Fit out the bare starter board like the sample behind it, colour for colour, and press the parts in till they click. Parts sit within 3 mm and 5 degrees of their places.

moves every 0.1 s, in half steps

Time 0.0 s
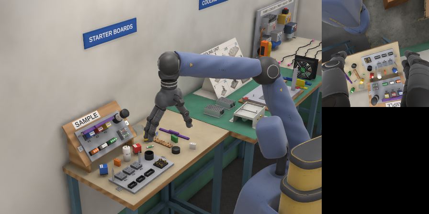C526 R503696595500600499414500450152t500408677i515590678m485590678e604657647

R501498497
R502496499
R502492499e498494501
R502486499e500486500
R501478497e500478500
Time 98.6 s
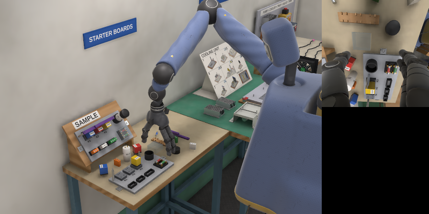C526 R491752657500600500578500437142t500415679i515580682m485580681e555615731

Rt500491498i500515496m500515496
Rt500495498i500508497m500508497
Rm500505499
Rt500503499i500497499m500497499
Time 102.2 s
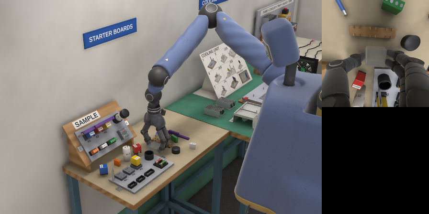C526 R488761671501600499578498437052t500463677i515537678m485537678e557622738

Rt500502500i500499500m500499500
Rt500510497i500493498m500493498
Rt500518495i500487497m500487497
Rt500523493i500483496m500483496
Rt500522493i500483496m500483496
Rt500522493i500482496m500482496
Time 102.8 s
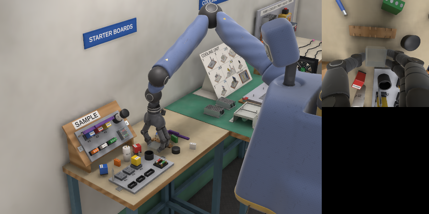C526 R488761671501600499578498437049t500465676i515537678m485537678e557622738

hold
hold
R500482496
R500464496500498500500
R502448490500490500500
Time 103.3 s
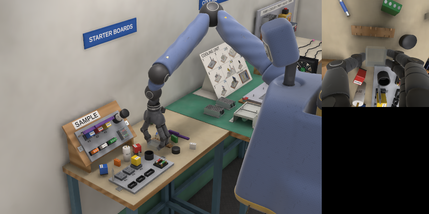C526 R488756671501600499579498438049t500465676i515537678m485537678e559620738

R505446481500480500500
R506454467501462502500e505462476
R507468454500446500500e495464467
R509476440500430500500e485466459
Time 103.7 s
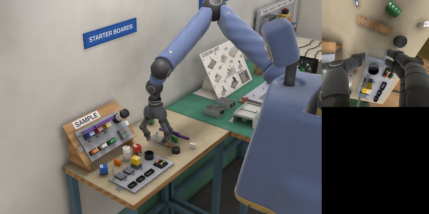C526 R489748664501600499594499465049t500465676i515537678m485537678e560612733

R512482430500418500500e478470453
R513486427502412499500e474470448
R514492425502410499500e473474446
R512494425500412500500e475474446
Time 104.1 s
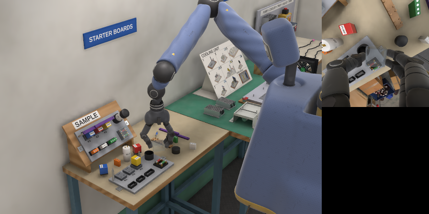C526 R492746649501600501596499527049t500465676i515537678m485537678e555605722

R512498430500416500500e476478449
R510504437500426500500e476484454
R508510447500436500500
R505518461499454498500
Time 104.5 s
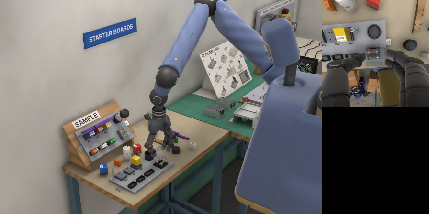C526 R494748637501600502570498571049t500465676i515537678m485537678e550600711

R504528474499470498500
R503530486500486500500
R502526495
R501514497498500501500
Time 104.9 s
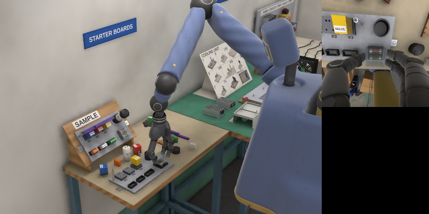C526 R494754635501600502563498577049t500465676i515537678m485537678e545603708

hold
hold
R501498497
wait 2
R501504497502500499500
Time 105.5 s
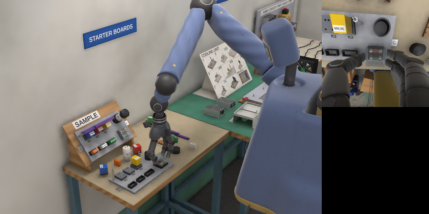C526 R494754635501600501563499577049t500465676i515537678m485537678e545604709

R501508497504498498500
R500508496
R500508496
R501508497
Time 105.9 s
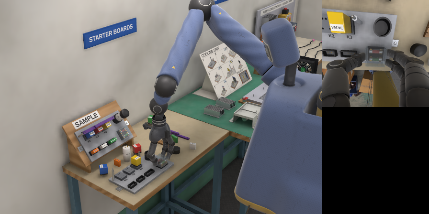C526 R494756635502600502563497578049t500465676i515537678m485537678e544605707

R502508499
hold
hold
hold
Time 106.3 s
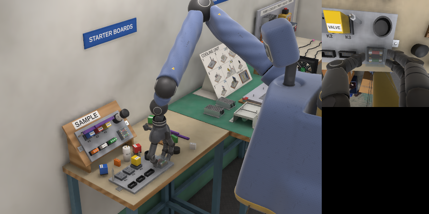C526 R494757635502600502563497578049t500465676i515536678m485536678e543606708

R499504498
R499510498
R501512497
R501516497
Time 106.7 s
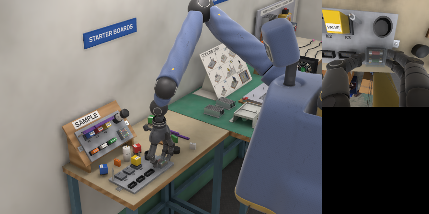C526 R494758635501600502563497578049t500465676i515537678m485537678e542607708

R501516497
hold
hold
R501510497e497504497
R501506497
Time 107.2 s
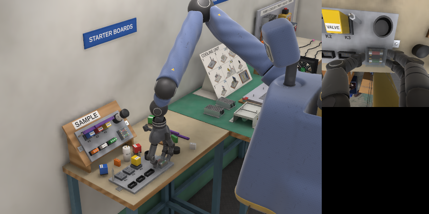C526 R494758635502600502563497578049t500465676i515536678m485536678e542607707

R501500497
R501494497
R501494497
R501494497501500502500
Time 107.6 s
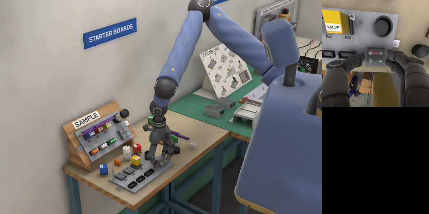C526 R494758635502600502563497578049t500465676i515536678m485536678e543606707

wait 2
R499498498t500517495i500487497m500487497
R501500497t500506499i500495499m500495499
Rt500499500i500501500m500501500
Rt500498500i500502500m500502500
Rt500497500i500503500m500503500
Rt500497500i500503500m500503500
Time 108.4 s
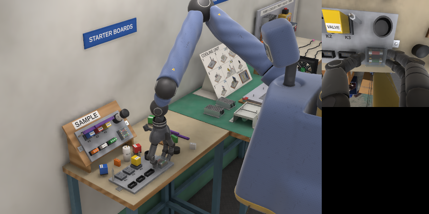C526 R494758635501600503563497578055t500461676i515539678m485539678e543606707

Rt500497500i500503500m500503500
R499496498t500497500i500501500m500501500
R501480497
R501462497500504500500
R499442498501516502500
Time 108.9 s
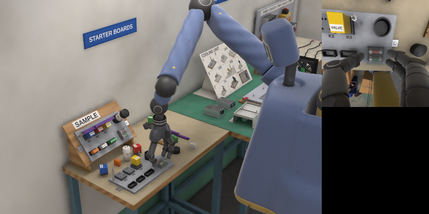C526 R494754635501600502563497577060t500458676i515541678m485541678e545604707

R497432499501532502500t500504500i500496500m500496500
R491432499501554502500t500505500i500495500m500495500e527476512
R486442504499576503500i500495500m500495500e520488516
R478454505499590503500t500505500i500495500m500495500e510502519
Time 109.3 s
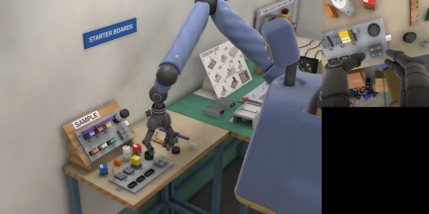C526 R493741636500600502587499549052t500462676i515537678m485537678e551599710

R472464510498596501500t500505500i500495500m500495500e505514522
R467470510498598501500t500503500i500498500m500498500e500520520
R463474511499598503500t500509498i500492499m500493499e494522518
R462478512501598502500t500503500i500497500m500497500e489524515
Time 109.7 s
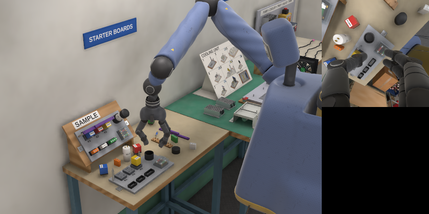C526 R486735638500600501598500482042t500468676i515532678m485532678e551602714

R458480513499598503500t500509498i500493498m500493498e487528514
R454484515498598501500t500496501i500502500m500502500e487530514
R451486517498598501500e484532513
R447488518498598501500i500504501e481534510
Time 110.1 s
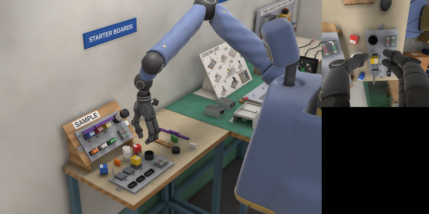C526 R476732642500600500563500422038t500469676i515530677m485530677e549607717

R445490519501598502500e477536508
R443492520501596502500e476536506
R442496518498592501500e476538504
R444502517498582501500e478530499
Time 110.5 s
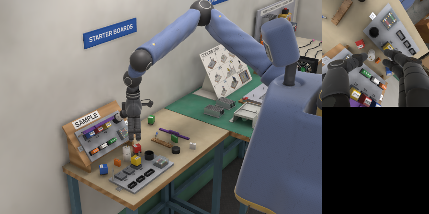C526 R464730646499600499499499400042t500467676i515531678m485532677e544614718

R452510516500570500500e482508484
R465524510500550500500e484506483
R478536505501530502500
R490540502501514502500
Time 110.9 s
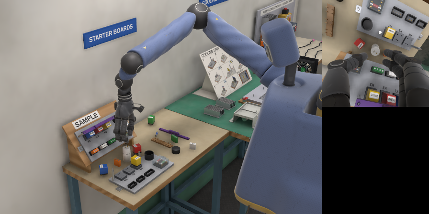C526 R456735649500600499461499408042t500467676i515531678m485532677e541617715

R496532500
R499518498
hold
R503498497
